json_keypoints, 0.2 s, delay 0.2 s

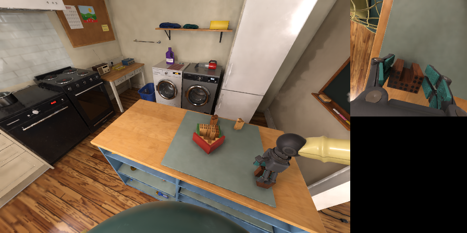R 507 -332 100, 0 0 -100, 100 -2 0, 76. Base. Camera 134 21 698, 74 20 -65, 26 -97 0
{"arm": {"points": [506.8, -332.1, 219.6, 458.9, -330.4, 99.6, 555.1, -332.7, 99.7]}, "base": [0.0, 0.0, 0.000]}

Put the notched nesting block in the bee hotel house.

{"arm": {"points": [515.3, -316.6, 281.8, 473.8, -325.4, 161.5, 558.2, -306.6, 162.1]}, "base": [0.1, 0.0, 0.000]}
